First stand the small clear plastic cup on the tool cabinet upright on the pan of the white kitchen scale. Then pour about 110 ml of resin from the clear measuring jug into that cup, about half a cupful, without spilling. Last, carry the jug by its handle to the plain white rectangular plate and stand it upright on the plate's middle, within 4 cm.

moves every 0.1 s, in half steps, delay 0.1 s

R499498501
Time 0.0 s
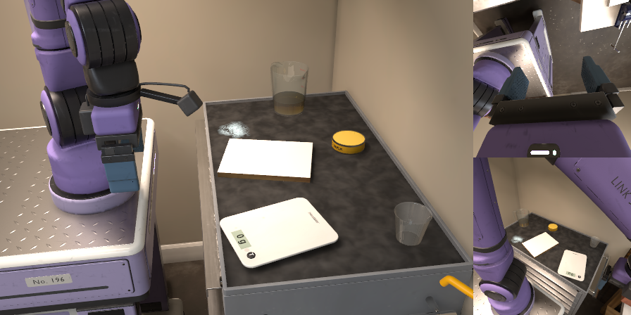C531 R458593397500600500511500401094e414489476

R507502505500502500500
R519508512501504499500
R541516522500508497500
R566524531499514496500
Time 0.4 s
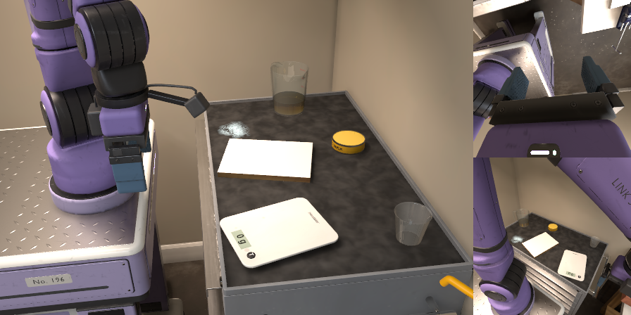C531 R462594399500600500508500400094e415489475

R583530541499516496500
R590532545500516494500
R591530547500518494500
R594530547500518494500
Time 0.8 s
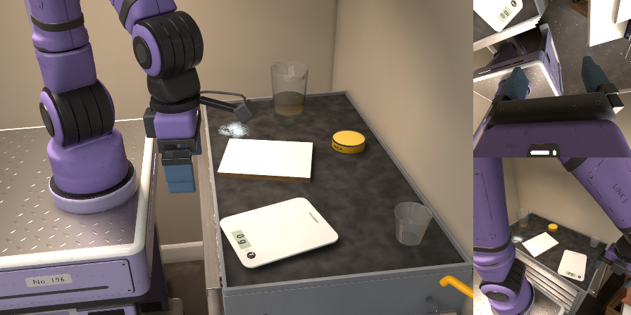C531 R480601407503600500496500400094e419489470

R594530547500518494500
R593528545500518494500
R596528545499518493500
R593528545499518493500
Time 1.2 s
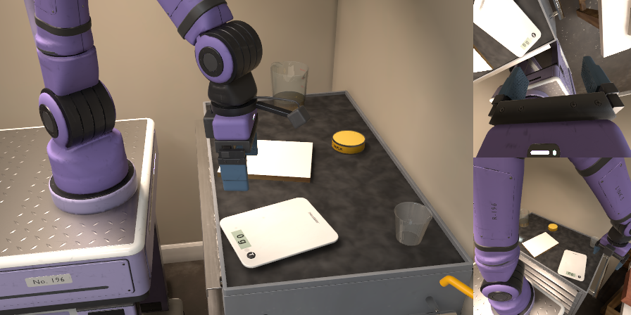C531 R501608418507600499482500402094e429491463

R593528545497518494500
R594528547497518494500
R594528547499518493500
R593528545499518493500
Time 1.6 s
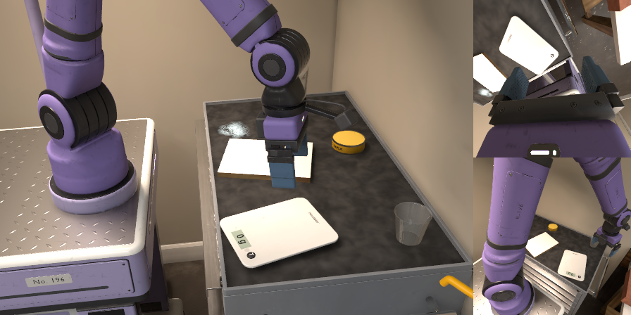C531 R522614428510599496469500405094e442494458

R593528545499516496500
R594528544497516494500
R594528544497518494500
R593530545497518494500e579536509
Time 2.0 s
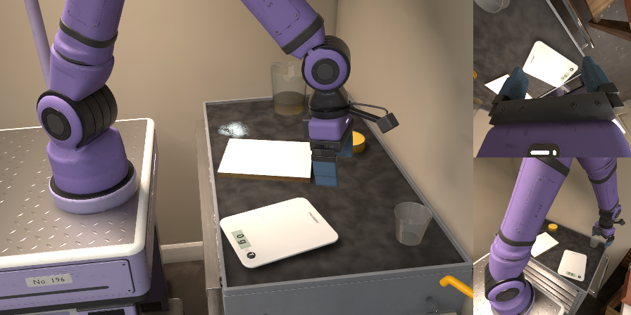C531 R543621437513599493456500410094e459500458

R591532544497518494500
R590534542497518494500
R589538541497516494500
R587544539496516496500
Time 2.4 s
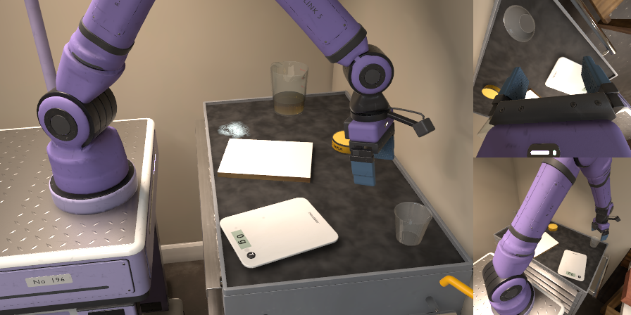C531 R564629447515598490444500417094e476508461

R579548533497512497500
R565550524500506497500
R545544513500504497500
R524530505
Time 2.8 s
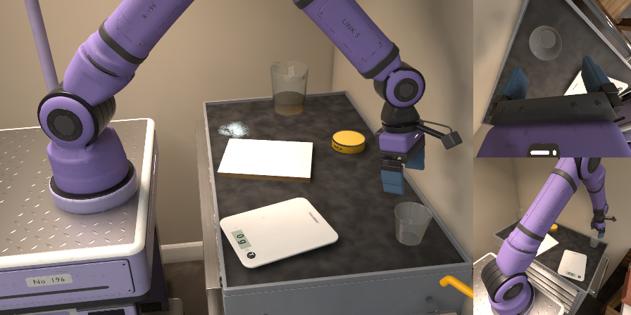C531 R580640454516598488438500421094e492520467

R508514500
hold
hold
hold
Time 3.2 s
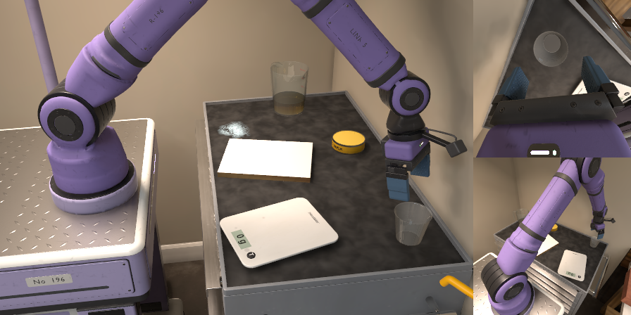C531 R582644454516598487438500422094e497524467

R499498501
hold
R497496503
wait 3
R500508500
R503524500
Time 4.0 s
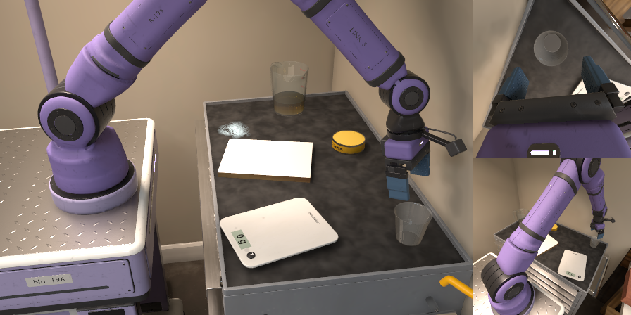C531 R582644454516598487438500422094e496524468

R509544498
R512558495
R510566493
R509560495
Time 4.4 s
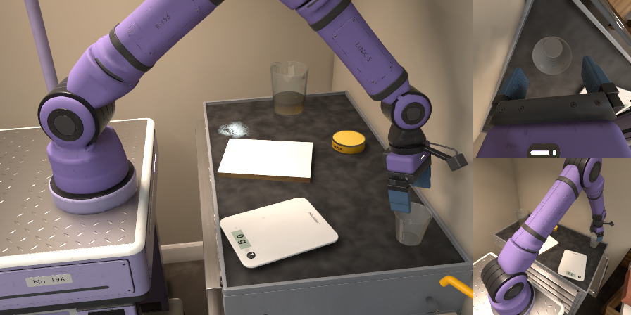C531 R584653454516598487438500422094e502530467

R507546496
R504534496500500500496
R502520496
R500510497499500499496
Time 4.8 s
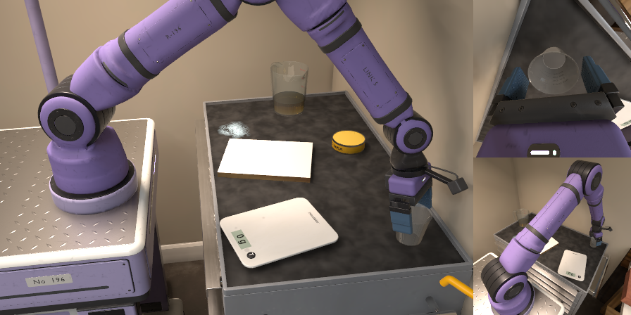C531 R586664452516598487438500422091e508537467

hold
R497500503500500500496
hold
R499498501500500500496
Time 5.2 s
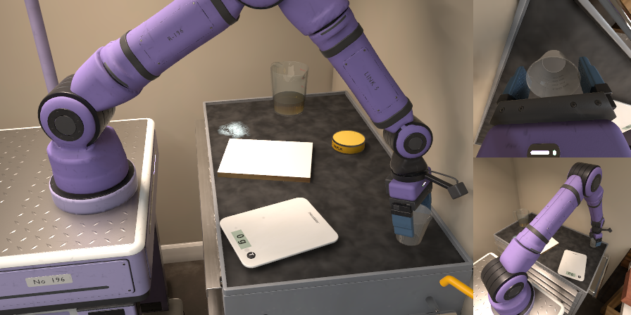C531 R586666452516598487438500422083e509539467

hold
R499496501500500500496
hold
R497496500500500500496
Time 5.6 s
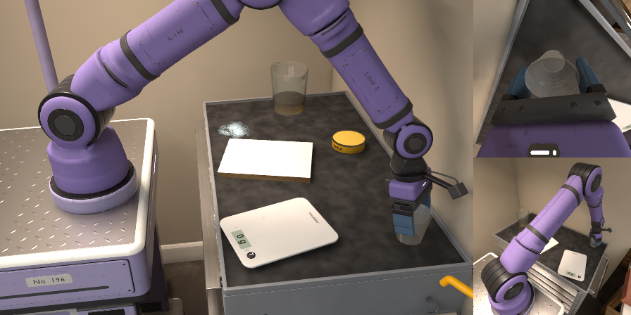C531 R587666452516598487438500422075e509539467

R497498500
hold
R499496501500500500496
R496488501
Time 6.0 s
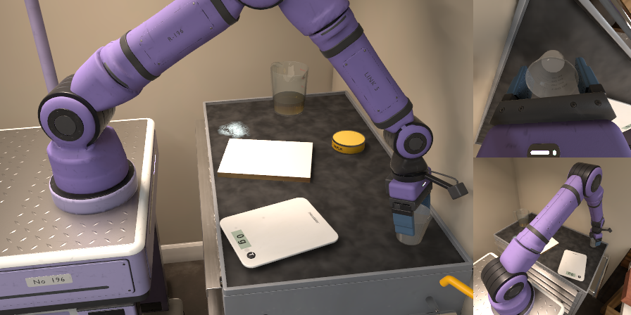C531 R586666452516598487438500422073e509539467

R490478501500500500496
R474460504500502500500
R456446505500504500506
R434444508500508500500
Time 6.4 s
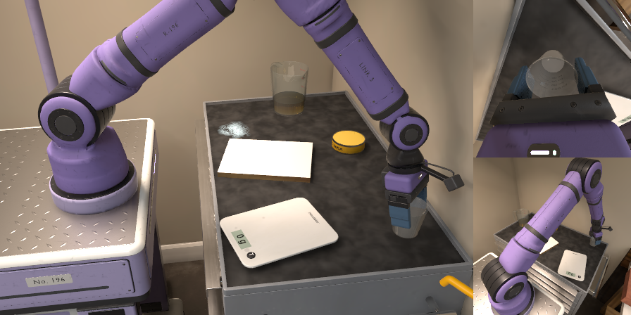C531 R583660453516598487437500422071e506534467

R416452509500510500500e444436513
R406464510500512500500e444442516
R402474511500514500500e447448522
R397484512499514501500
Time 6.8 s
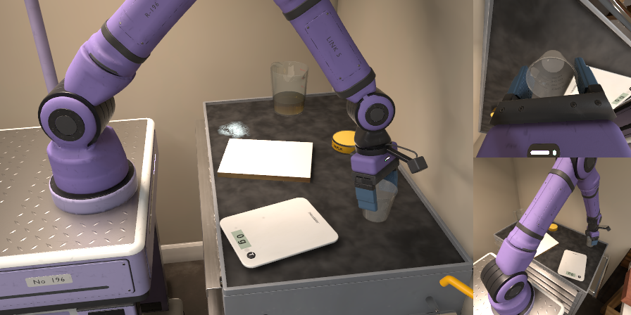C531 R565651454516598486431501428071e494521470

R396492511499512501500
R395500512500512500500
R397508512501512501500
R400516512501514501500
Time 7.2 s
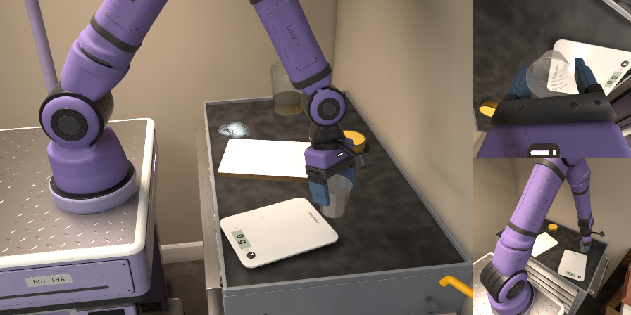C531 R545650456515598484425500434071e483512476

R409524510500512500500
R425530509499508501500
R443534506499506501500
R463532504
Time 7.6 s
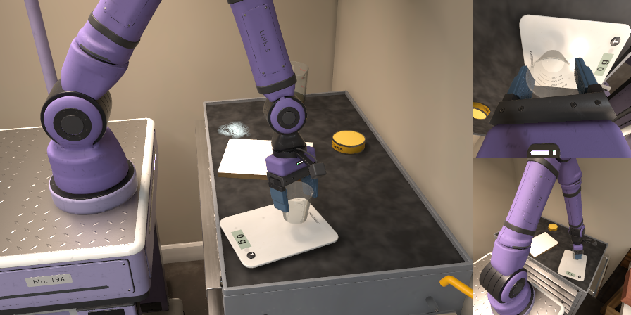C531 R524656459512598483419500441071e480510482

R480526502
R491516502
R496508501
hold
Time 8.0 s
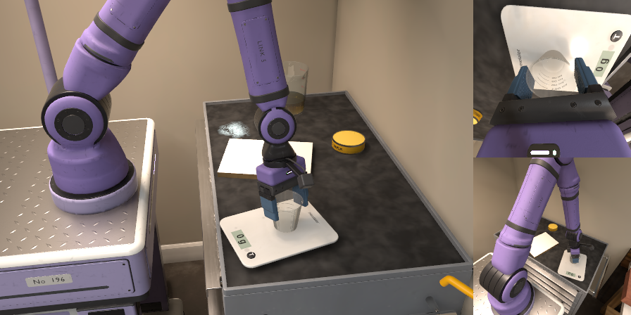C531 R521661459512598483419500442071e484513485

hold
R497500500500500500523
hold
hold
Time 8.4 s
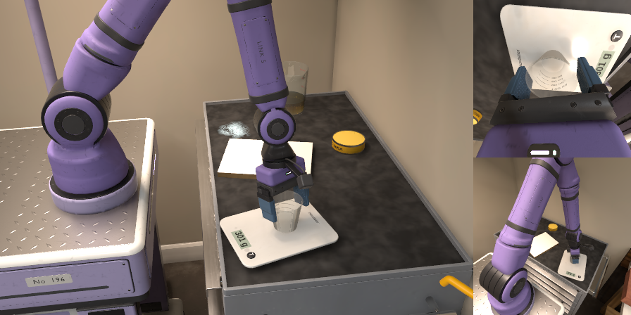C531 R520661459512598483419500442090e485513485

hold
R499498501
hold
hold
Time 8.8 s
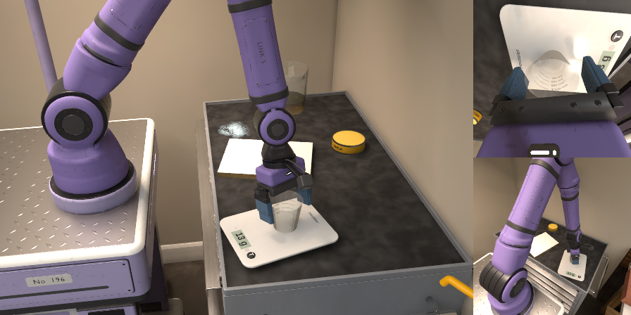C531 R521661459512598483419500442094e485513485

hold
R497486503
R497470508
R497448524
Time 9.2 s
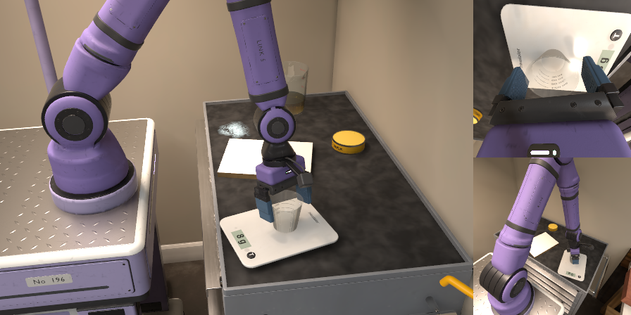C531 R520660459512598483419500442094e484513485

R498430540
R497424559
R498430575501502501500
R499440585e437472525
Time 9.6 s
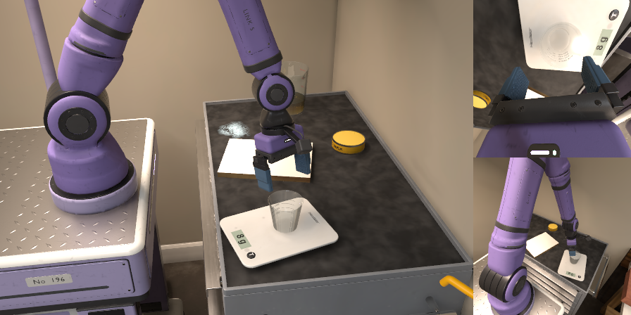C531 R520645470512598483419500442094e470504489

R500448592501502501500
R501456599
R501462599503502500500
R501466602503504500500
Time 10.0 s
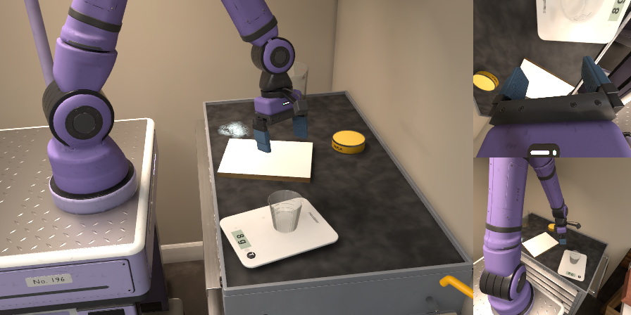C531 R521636487511598483418499443094e458499496

R501470605
R501476605
R499480603501502501494
R501482605
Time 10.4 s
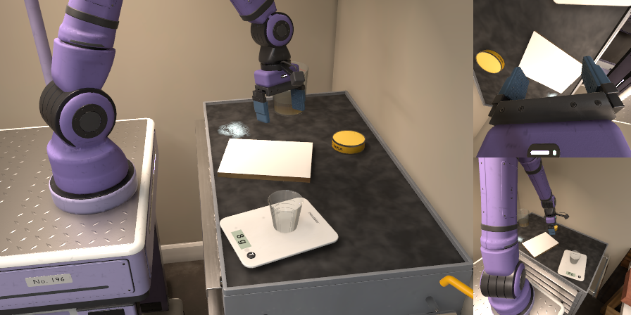C531 R521629513510598484417500445094e452498502

R502482606501502501490
R501486605
R501488608503502500496
R501490608
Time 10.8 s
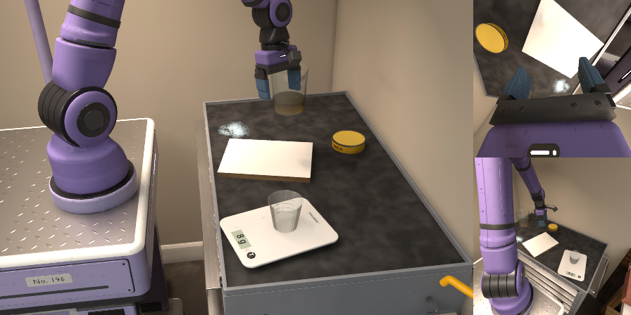C531 R522626536509598485416499446079e452500511

R501490605501502499496
R502492606503504500500
R503492608501504501495
R502496603
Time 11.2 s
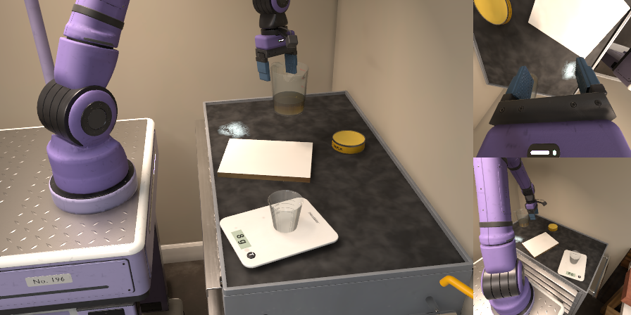C531 R522624560509599486415500448070e453505521

R501498608503502500496
R502498603
R502498606503502500497
R502500606
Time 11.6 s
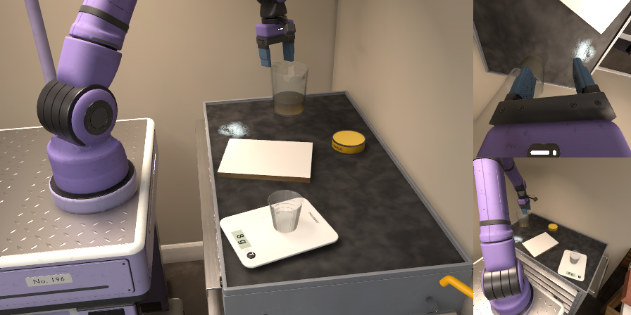C531 R523624584508599486414500449063e455512533

R504502605
R502506606500502500500
R501508605
R502510603503502500500
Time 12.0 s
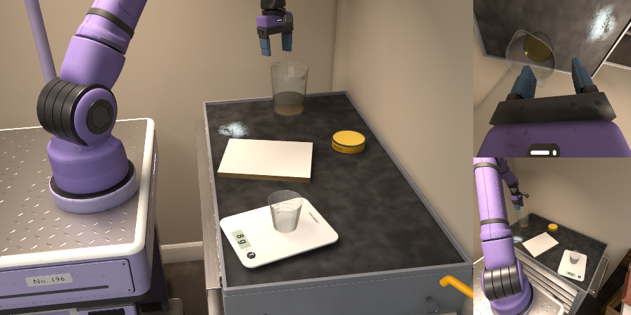C531 R524625607507599486413499451063e458522546

R502514603
R504520594503502500500
R502524579
R502522552
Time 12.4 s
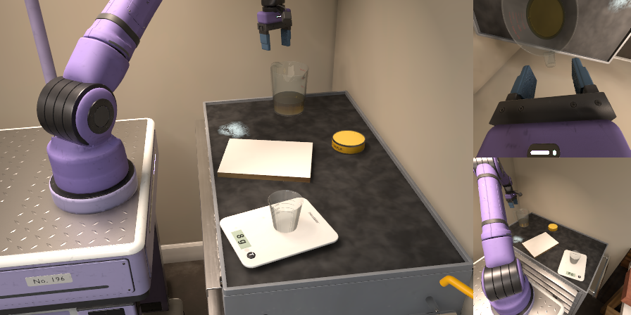C531 R525629629506599487412499452063e462536558

R501516531
R501506510
R499502501
hold
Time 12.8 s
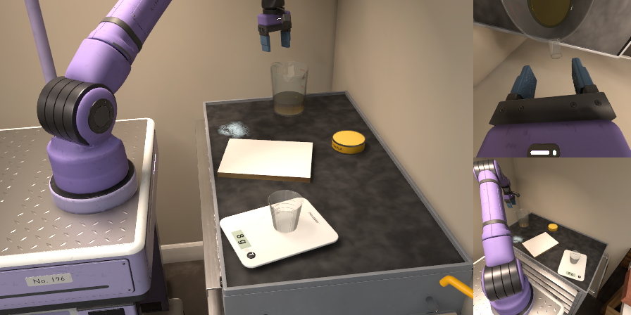C531 R525633635506599488412500452063e463544563

hold
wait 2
R499496496
R500494494
hold
